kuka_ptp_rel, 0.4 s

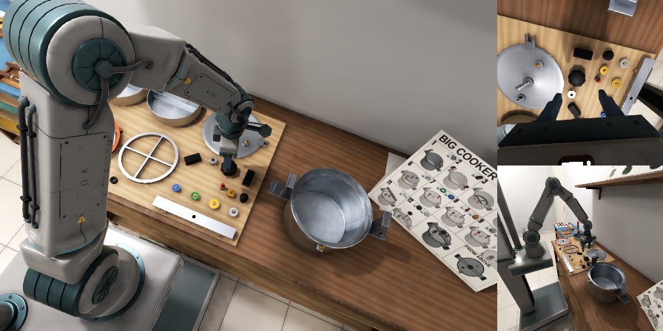R joints -2 28 -22 117 17 38 42, 481 -120 923, -1 1 -100, -96 -29 1, 70. Torso joints 532. Base. Camera 100 -247 1626, 46 7 -88, 36 -93 11

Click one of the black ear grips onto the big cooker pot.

PTP_REL {A1 7.13, A2 8.82, A3 -0.26, A4 -4.59, A5 7.25, A6 -2.77, A7 2.93}
